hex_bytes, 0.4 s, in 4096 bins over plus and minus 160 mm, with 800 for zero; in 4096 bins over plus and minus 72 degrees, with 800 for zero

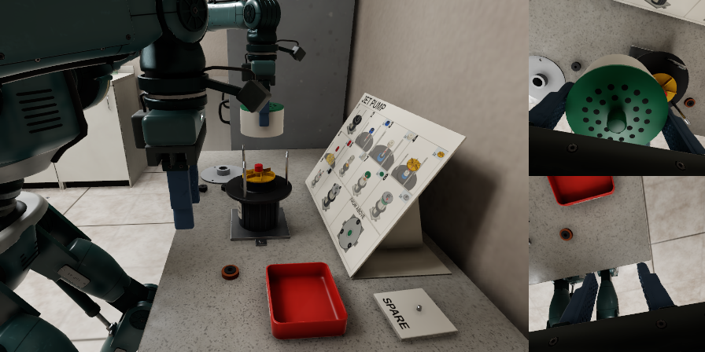R -92 187 343, 0 100 1, 8 1 -100, 50. L -4 166 740, 0 100 1, 8 0 -100, 100. Base. Camera 404, 0 40 92, 100 0 0

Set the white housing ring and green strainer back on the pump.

8008008008008008008BA763C0185080080080025C800800800
